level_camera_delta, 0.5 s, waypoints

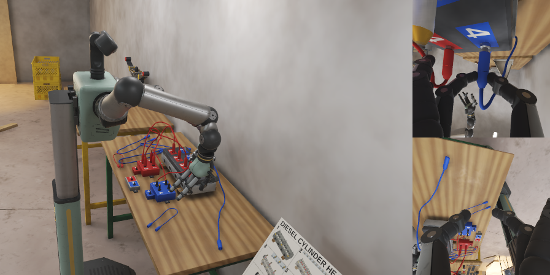R 25 694 1161, -14 98 16, -78 -1 -63, 33, tips 0 -26 145, 23 100 131, 0 25 146, -23 102 129. L 72 862 1712, 3 53 -85, 100 0 3, 10, tips 0 17 143, 23 -78 145, 0 -11 146, -23 -87 140. Base. Camera 1026, 3 38 92, 100 -9 0

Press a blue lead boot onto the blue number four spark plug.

R502501500500500500499t500500499i500502498m500500500r500499500 L498514499516499500490t500461474i500501500m500553450r500506503 B500500500
